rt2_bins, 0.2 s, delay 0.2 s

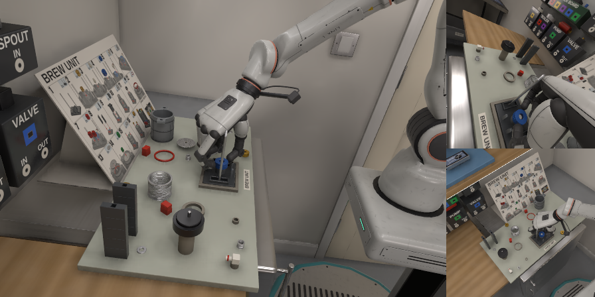R 554 47 897, -1 -1 -100, 67 74 -2, 22, tips 24 36 155, 24 97 157, 9 61 99, -14 57 87, -31 57 77. Base. Camera 497 716 1342, 7 -86 -51, -98 -15 12

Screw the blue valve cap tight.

0 128 128 130 118 138 115 214 128 128 128 128 128 128 128 128 128 128 128 129 128 128 128 128 128 128
